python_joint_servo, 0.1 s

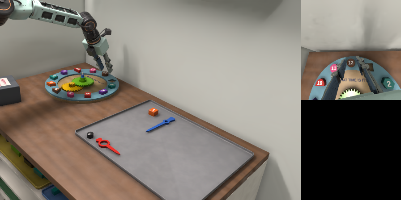R joints -12 77 -42 40 59 46 -32, 856 19 63, 49 9 -87, 16 -99 -1, 39. Torso joints 319. Base. Camera -152 -973 639, 72 51 -46, 61 -79 8
arm.servo_j([-0.218, 1.350, -0.726, 0.698, 1.032, 0.808, -0.552])
arm.gripper.move(0.039)
torso.move(0.319)
base.move(0.000, 0.000, 0.000)

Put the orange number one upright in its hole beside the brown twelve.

arm.servo_j([-0.207, 1.287, -0.738, 0.818, 1.086, 0.804, -0.655])
